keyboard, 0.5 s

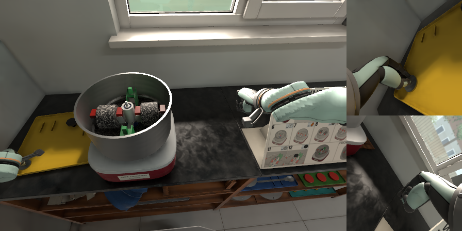R 230 365 358, 11 96 24, -24 -21 95, 0, tips 18 36 68, 15 37 103, 5 36 63. L -562 545 241, -19 98 12, 82 22 -53, 3, tips 12 -32 104, 18 -47 105, 3 -47 105. Base. Camera 563, 1 75 66, 100 -1 0

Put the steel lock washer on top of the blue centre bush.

L> d9 r1 w16 z2 thumb 1 1 0 middle 1 0 0
